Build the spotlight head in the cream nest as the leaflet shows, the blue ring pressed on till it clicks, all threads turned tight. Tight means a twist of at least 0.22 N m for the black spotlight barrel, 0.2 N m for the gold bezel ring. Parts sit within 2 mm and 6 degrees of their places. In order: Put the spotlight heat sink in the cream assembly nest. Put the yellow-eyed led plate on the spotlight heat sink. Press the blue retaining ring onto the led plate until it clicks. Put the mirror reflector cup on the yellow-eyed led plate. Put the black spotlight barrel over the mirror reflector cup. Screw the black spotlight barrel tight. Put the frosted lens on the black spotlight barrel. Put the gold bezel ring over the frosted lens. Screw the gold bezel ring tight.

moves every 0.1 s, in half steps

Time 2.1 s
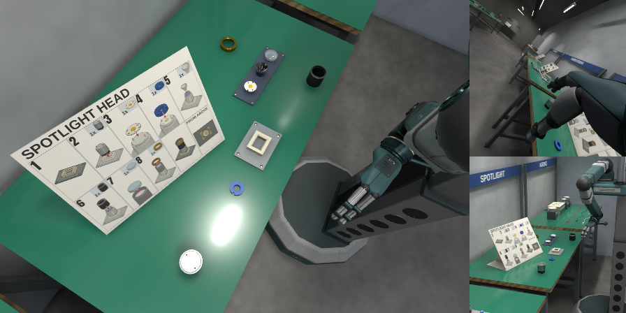C566 R580646287468588464434452441096t515488623i523605624m506606625e569549282

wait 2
Ri501500500
Ri502500500m501500500
Rm502500500
Rm502500500
hold
Ri501500500
hold
Rt500501500i500499500m500499500
R489500488502498500500t500511501i500485501m500488500
R473502469506496499500t500513501i500485501
R455502448512494500500t500514501i500488500m500488500
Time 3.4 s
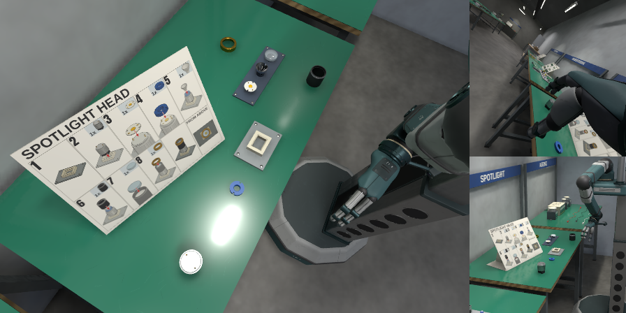C566 R578646285469589466435454440082t515497624i524593626m506597625e569546281

R440504434516492499500t500506500m500495500
R431504428518492498500t500505500i500497500m500495500
R424504427520492500500t500501500i500499500m500499500
R417502431522492500500t500511500i500495500m500495500
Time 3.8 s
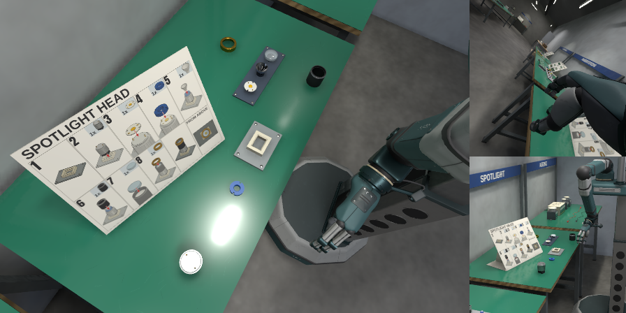C566 R564647271471592476439462431069t515505624i524588625m506590625e568529279

R414504438523494502500t500501500i500499500m500499500
R409504445523494502500t500511499i500495500m500494499
R407504451523494502500t500496500i500502500m500499500
R402504458523494502500t500496500
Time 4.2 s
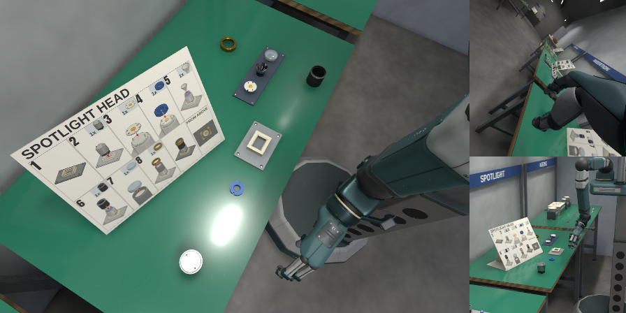C566 R545649259471595489442474423058t515512624i524584625m506586625e566518281

R400506467521494504500
R397506476521494504500
R396504482521494504500
R394504491521494504500
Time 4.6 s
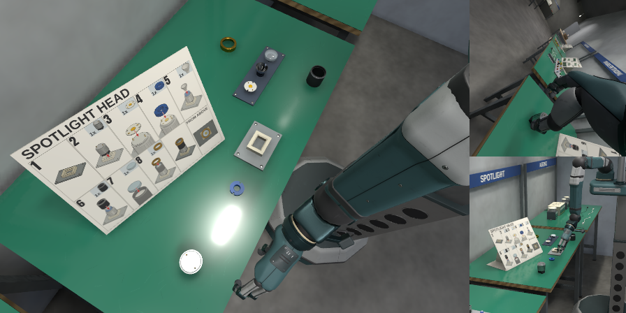C566 R524650254468595503446485417065t515507624i524587625m506587625e562516286

R396506498522494506500
R399506506520494506500
R402506511520494506500
R415504513515494505500
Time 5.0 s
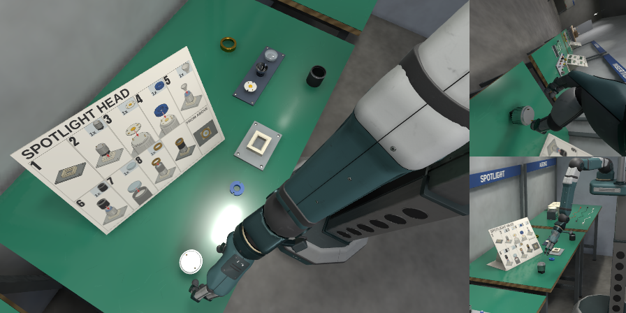C566 R502652255465592516451496413065t515507624i524587625m506587625e558520291

R435504513511496504500
R461500510507498503500
hold
hold
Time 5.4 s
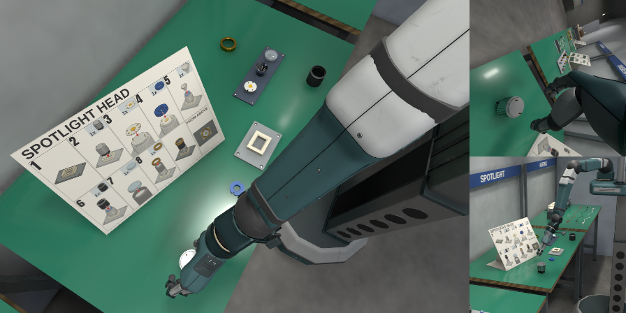C566 R493652257463591520453500412065t515507624i524587625m506587625e556523294

R500500500
hold
hold
R500506500
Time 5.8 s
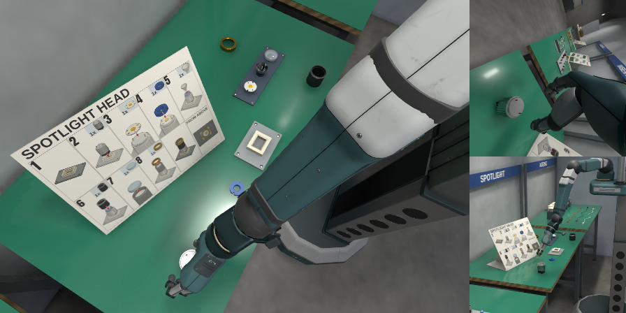C566 R493652257463591520453500412065t515507624i524587625m506587625e556524294

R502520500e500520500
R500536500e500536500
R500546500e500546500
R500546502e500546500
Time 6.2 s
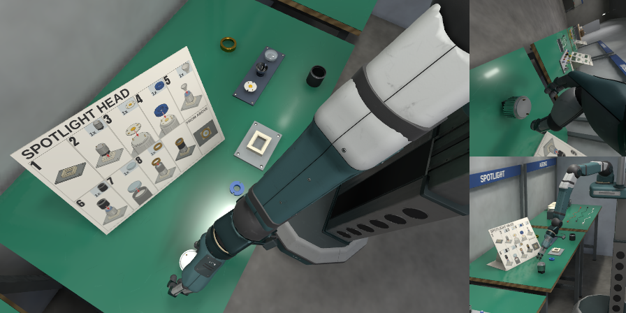C566 R493659257463591520453500412065t515507624i524587625m506587625e556530294

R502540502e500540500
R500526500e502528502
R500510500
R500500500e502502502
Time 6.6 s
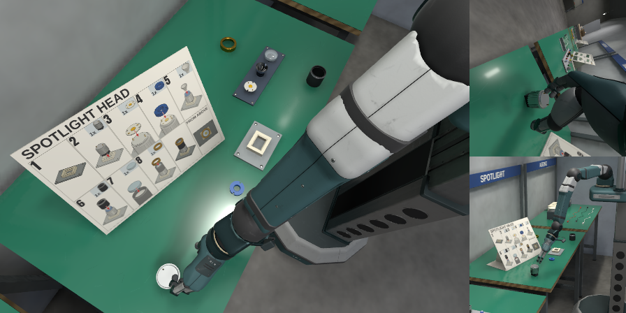C566 R493665257463591520453500412065t515507624i524587625m506587625e556536294

Re502500502
hold
hold
R482490489502498502500
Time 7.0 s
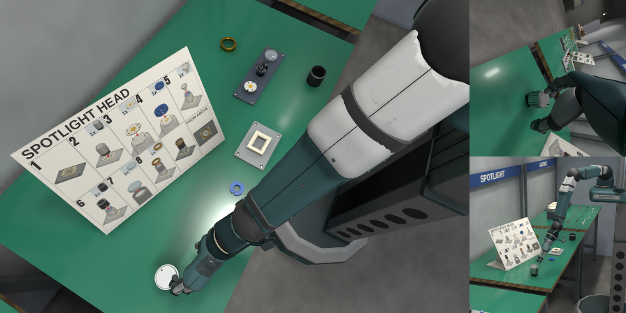C566 R493665257463591520453500412065t515507624i524587625m506587625e556536294

R463484477503496504500
R446480466503494505500
R446486464503494505500
R462504475501496504500
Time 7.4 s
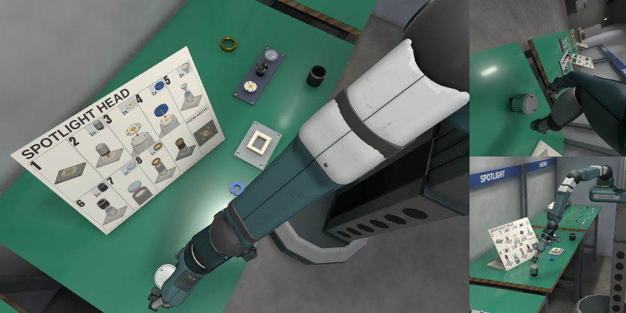C566 R482661250459589521456501410065t515507624i524587625m506587625e556539294

R484522489
R498522498500498502500
hold
hold
